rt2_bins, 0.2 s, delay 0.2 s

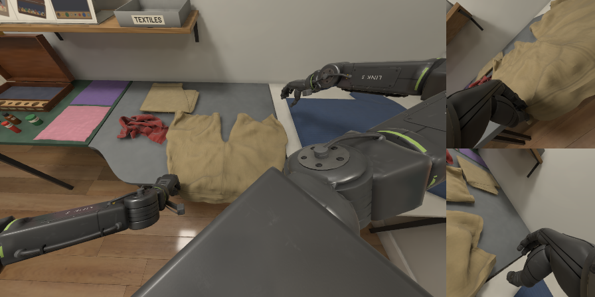R 330 -617 148, 10 -3 -99, 96 -24 10, 41, tips 13 13 104, 18 66 105, 4 66 105, -11 66 102, -23 67 92. L 363 -49 23, 4 -3 -100, -73 68 -5, 0, tips 12 -31 105, 19 -44 106, 3 -43 107, -11 -38 102, -23 -40 92. Base. Head -41 54. Camera 107 -50 552, 44 -38 -81, -66 -75 0

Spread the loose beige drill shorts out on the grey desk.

0 128 128 127 128 128 128 126 128 128 128 128 128 128 128 128 128 128 128 128 128 128 128 128 128 128 128 128 128 255 128 128 128 128 128 128 128 128 128 128 128 128 128 128 128 128 128 128 128 128
